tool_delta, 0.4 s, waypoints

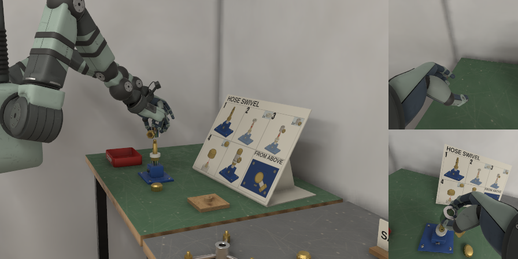R -126 271 1343, -3 85 53, 100 0 6, 26, tips 13 19 104, 20 57 105, 6 58 105, -8 36 47. L -97 289 1656, 56 81 -17, -28 0 -96, 33, tips 13 -7 105, 12 -70 105, 5 -36 62, -9 -34 55. Base. Camera 442, 0 20 98, 100 -1 0

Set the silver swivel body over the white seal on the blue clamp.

R502496504500500500485t501519495i499492498m500490497r500500500 L501501500500500500501t500501500i501500500m500500500r500500500 B500500500
